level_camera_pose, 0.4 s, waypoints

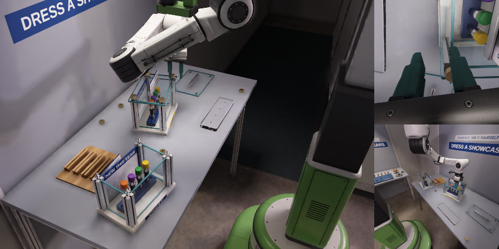R -42 694 1255, 0 100 -1, -100 0 2, 36. Base. Camera 906, 1 61 79, 100 -1 0
R489673564500600499400500502036 B500500500

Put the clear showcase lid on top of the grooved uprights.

R500678599500600500403500526036
